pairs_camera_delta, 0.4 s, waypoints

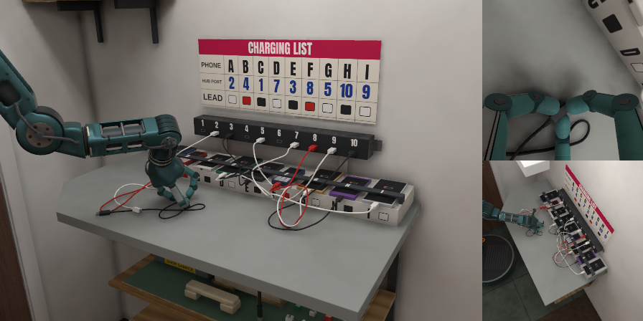R -146 107 1195, 40 71 58, 89 -14 -44, 11, tips 0 -13 135, 12 7 136, -13 7 136. Base. Camera 491, -3 -94 -33

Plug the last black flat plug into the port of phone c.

position x=+0 y=-3 z=+1 rotation rx=+0.9 ry=-0.3 rz=-0.8 grip=-11 thumb thumb_x=+0 thumb_y=+8 thumb_z=-5 index index_x=-11 index_y=-7 index_z=-8 middle middle_x=+12 middle_y=-7 middle_z=-9 | base forward=+0 left=+0 turn_left=+0.0
